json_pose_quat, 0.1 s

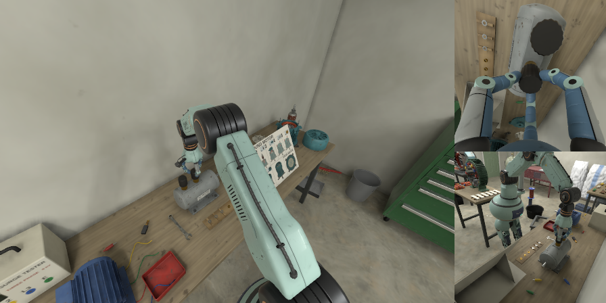R 598 -165 202, 0 0 -100, 97 -24 0, 33, tips 0 -25 146, 23 12 146, -19 12 146. Base. Camera 30 150 826, 57 -54 -62, -69 -73 0
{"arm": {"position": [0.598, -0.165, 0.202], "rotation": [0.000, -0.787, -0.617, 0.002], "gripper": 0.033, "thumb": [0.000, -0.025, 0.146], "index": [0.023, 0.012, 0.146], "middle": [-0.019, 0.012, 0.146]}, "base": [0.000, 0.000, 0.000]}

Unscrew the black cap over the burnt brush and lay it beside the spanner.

{"arm": {"position": [0.599, -0.162, 0.203], "rotation": [0.004, -0.608, -0.794, 0.002], "gripper": 0.018, "thumb": [0.000, 0.003, 0.132], "index": [-0.009, -0.012, 0.122], "middle": [0.014, -0.004, 0.124]}}
